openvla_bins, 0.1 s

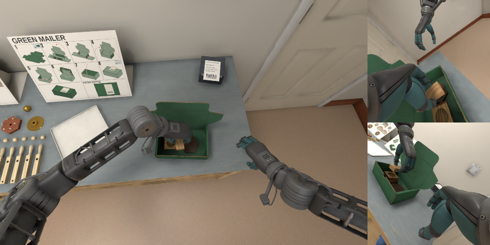R 228 120 674, -8 16 98, -41 -90 11, 60, tips 15 10 124, 21 84 126, 4 84 125, -12 85 122. L -16 70 705, 0 36 93, -99 11 -5, 27, tips 16 -24 124, 21 -67 125, 4 -67 125, -13 -63 121. Base. Head 0 69. Camera 1616, 0 -36 -93

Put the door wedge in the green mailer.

128 128 128 128 128 128 158 128 128 128 128 128 128 128 128 128 128 128 128 142 126 130 128 128 128 34 128 128 128 128 128 128 128 128 128 128 128 128 128 128 128 128 128
